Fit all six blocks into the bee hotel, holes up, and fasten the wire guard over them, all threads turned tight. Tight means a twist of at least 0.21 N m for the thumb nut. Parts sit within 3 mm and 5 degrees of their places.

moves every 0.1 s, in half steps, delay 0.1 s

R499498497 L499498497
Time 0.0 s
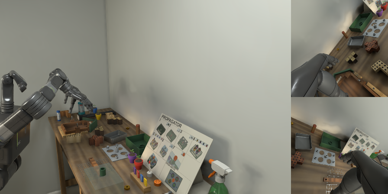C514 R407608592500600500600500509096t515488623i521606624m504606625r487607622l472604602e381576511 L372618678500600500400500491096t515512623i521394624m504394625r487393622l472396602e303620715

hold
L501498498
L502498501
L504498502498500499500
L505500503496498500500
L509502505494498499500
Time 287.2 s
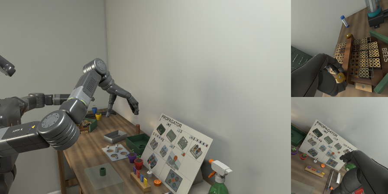C514 R474584506500600500593500537096t515488623i521606624m504606625r487607622l472604602e434572428 L375658676500600500589500454023t515473625i524435626m507435626r490460566l479461559e323604638

L497498496500612500500i500506500
L497498496500622500500t500494499i500502500m500504499
L499498497498624499500t500485496i499504498m500508498r500500497l500500498
L499498497498624499500t501478494i498507497m499511497
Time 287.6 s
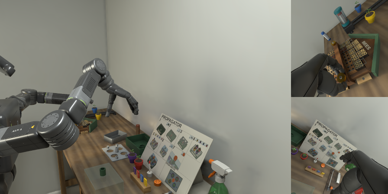C514 R474583505500600500593500537096t515488623i521606624m504606625r487607622l472604602e434572428 L375658676499600500538500407022t516474625i524437626m507437625r490460566l479461559e306593636

L499496497499622497500i498510497r500500497l501500497e418432467
L499498497499622497500i498510497r500500497
L497498496499608497500t500481494r500500497l501499498
L497498496499586497500i498511496r500500497l500500498
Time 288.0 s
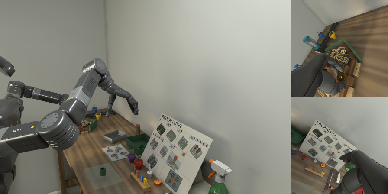C514 R474584505500600500593500537096t515488623i521606624m504606625r487607622l472604602e434572428 L375658676499600499459499409019t516471624i524436626m506438625r490460562l479461556e293582630

L499498497501572498500m500509496r500500497l500500498
L499498497500564500500
L498496499500562500500t499483495r500499497l500499498
L498496499498560499500
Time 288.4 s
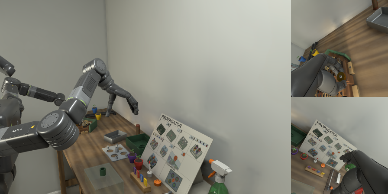C514 R474584505500600500593500537096t515488623i521606624m504606625r487607622l472604602e434572428 L375658676499600500424500434019t517471624i524436626m505438625r490460559l479460554e291579629

L498496499499560497500
L498496499499560497500r500499499l500499499
L498496499500570500500
L498496499500582500500
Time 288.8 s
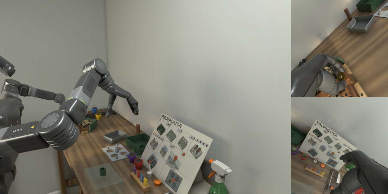C514 R474584505500600500593500537096t515488623i521606624m504606625r487607622l472604602e434572428 L375658676500600500404500473019t516471624i524436626m506438625r490459557l478459552e292585630

L498496499500592500500t498483494r499499499
L498496499498604499500
L498494499498606499500t499488497i499508498m500507498r500499499
L500494500499576497500t500497499i500502499m500502499r501500500
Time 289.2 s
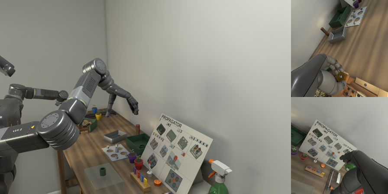C514 R474584505500600500593500537096t515488623i521606624m504606625r487607622l472604602e434572428 L374658676499600500404499527019t515471624i524436626m506437625r490458556l478458551e299591634

L501494498500526500500t501501500i500499500m500499500
L499496497500462500500t500501500i500499500
L496496498500414500500t500501500i500498500m500498500
L495496497500394500500t500502500i500497500m500497500
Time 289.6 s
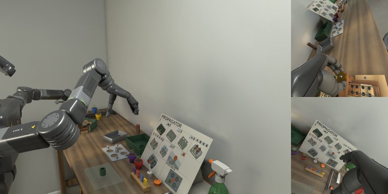C514 R474584506500600500593500538096t515488623i521606624m504606625r487607622l472604602e434572428 L375658676500600500409500542023t516473624i524434626m506436625r491458556l478458551e300592634

L497496496500400500500t500506500i499493500m500493500r500501502l500501501
L501498498500410500500m500492499r499501504l501502503
L503498499500424500500t499504500l501502506
L501498498501436498500i500499500m501498500r500501506
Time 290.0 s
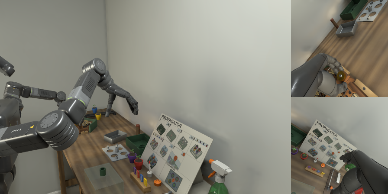C514 R473583505500600500593500537096t515488623i521606624m504606625r487607622l472604602e434572428 L374658676499600500402499479035t516478624i523428626m506428625r490459559l479460553e292583630

L502496496501442498500l500500502
L500496496500442500500r500501504l500500502
L500496496500442500500m500501500
L501498498500442500500r500500502l500500502e504498502
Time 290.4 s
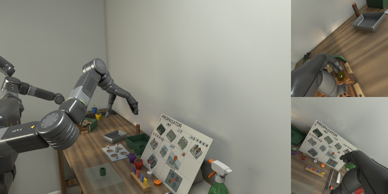C514 R474584505500600500593500537096t515488623i521606624m504606625r487607622l472604602e434572428 L374658676500600500415500447037t515479624i523427626m507427625r490460564l479461557e292577629

L501498498500440500500e495526504
L502498501500438500500
L500498500500422500500e513542514
L500496500502400501500
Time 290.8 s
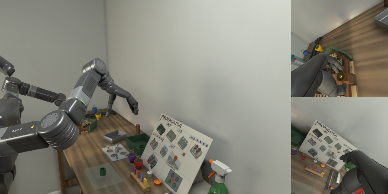C514 R474584505500600500593500537096t515488623i521606624m504606625r487607622l472604602e434572428 L374658676500600499442499419037t515479624i523427626m506428625r490460566l478461559e292579630

L504496497502386501500
L503496499502378501500
L503498499500376500500
L501498498499376502500t500498500i500503499m500502500
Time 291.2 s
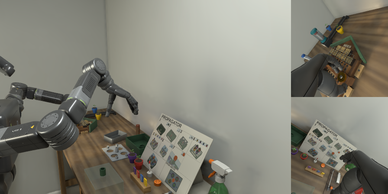C514 R474583505500600500593500537096t515488623i521606624m504606625r487607622l472604602e434572428 L374658676501600500519500402037t515479624i523427626m506428625r490460566l478461559e305593636

L499500497499376502500t500495500i500507499m500505500
L500498496499380502500i500506500
L499498493499414502500t500496500i500504500m500505500
L499498493499458502500t500496500i500504500m500505500
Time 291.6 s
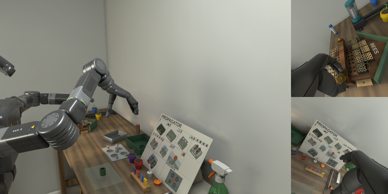C514 R474584506500600500593500537096t515488623i521606624m504606625r487607622l472604602e434572428 L375658676501600500584499446027t515475624i523433625m506432625r490460566l478461559e323604638

L497498496t500496500i500505500m500505500
Lt500496500m500505500
Lt500495499i500502499m500502499r500500499
L499500497500516500500t501488496i499504498m500504497r500500497l500500498
